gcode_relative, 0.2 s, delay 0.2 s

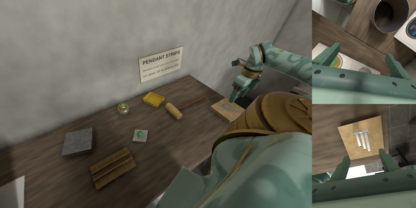R 160 -682 109, 0 0 -100, -29 -96 0, 70. L 314 380 203, 1 0 -100, -5 100 0, 110. Base. Head -50 44. Camera 137 -63 533, 47 -55 -69, -76 -65 0

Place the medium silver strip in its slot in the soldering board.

M2
